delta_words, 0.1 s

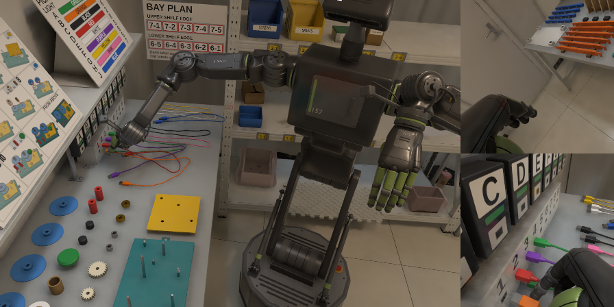R -402 840 1113, -56 83 -1, 0 1 100, 2, tips 16 35 124, 16 59 125, 7 45 63, -10 43 56, -22 42 51. L 354 516 597, 0 100 0, 44 0 90, 96, tips 15 12 123, 21 -106 124, 4 -106 125, -13 -107 122, -28 -104 102. Base. Camera 889, 3 60 80, 100 -6 0

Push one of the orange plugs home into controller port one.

R left 2 down 3 near 1 tipaway 2 ccw 3 close 2t502512497i502489496m500500500r500500500l500500500 L right 0 tipaway 0 B500500500
